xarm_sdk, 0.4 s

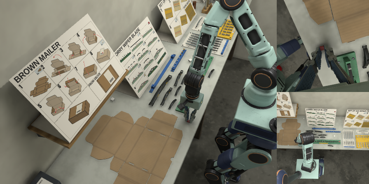R 302 129 872, -1 0 -100, 100 -6 -1, 12. Base. Camera 122 910 1926, 35 -58 -73, -89 -45 -7
arm.set_servo_cartesian([302.0, 128.7, 872.3, -179.5, -0.1, 86.7])
arm.set_gripper_position(72)
base.move(0.0, 0.0, 0.0)

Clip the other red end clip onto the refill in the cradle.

arm.set_servo_cartesian([318.1, 111.1, 905.7, -179.2, -0.1, 87.7])
arm.set_gripper_position(0)
base.move(0.1, 0.1, 0.0)
